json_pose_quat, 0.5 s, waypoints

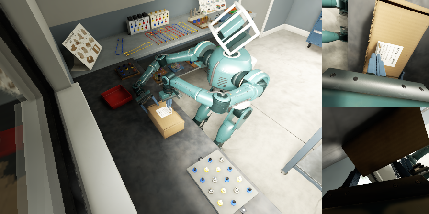R 546 -100 975, -3 99 -13, -96 1 29, 76. L 462 -27 1012, 3 0 -100, 100 -1 3, 0. Base. Camera 866 663 1831, -31 -62 -72, -86 50 -6
{"right": {"position": [0.546, -0.100, 0.975], "rotation": [0.383, -0.457, 0.598, 0.536], "gripper": 0.076}, "left": {"position": [0.462, -0.027, 1.012], "rotation": [0.010, 0.711, 0.703, 0.011], "gripper": 0.000}, "base": [0.000, 0.000, 0.000]}

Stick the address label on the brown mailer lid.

{"right": {"position": [0.547, -0.101, 0.973], "rotation": [0.381, -0.455, 0.600, 0.536]}, "left": {"position": [0.502, -0.028, 0.988], "rotation": [0.003, 0.713, 0.702, 0.008]}}
